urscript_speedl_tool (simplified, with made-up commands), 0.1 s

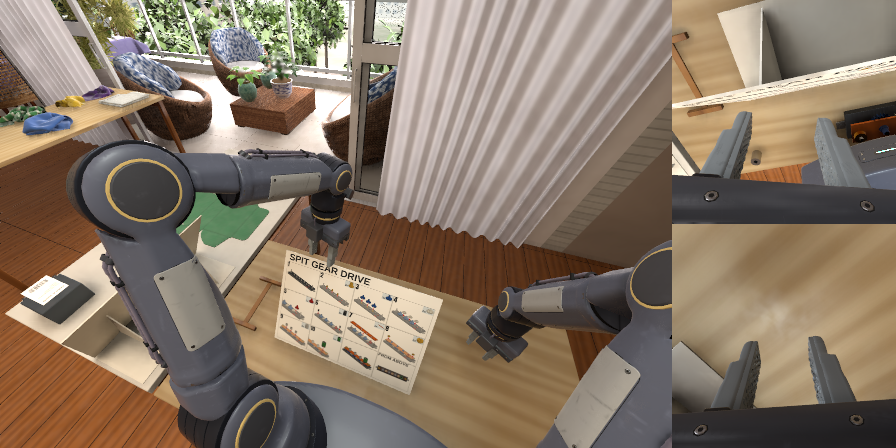R 373 696 238, 0 100 0, 57 0 -82, 37. L -35 502 391, -10 99 -14, 77 -1 -64, 48. Base. Camera 1596, 0 71 71, 100 0 0

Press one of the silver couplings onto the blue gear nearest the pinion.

right: speedl(in_tool([0.000, 0.000, 0.000, 0.00, 0.00, 0.00]), a=5)
right: rq_move(170)
left: speedl(in_tool([0.210, 0.021, 0.048, -0.06, -0.17, -0.32]), a=5)
left: rq_move(143)
set_base([0.000, 0.000, 0.00])
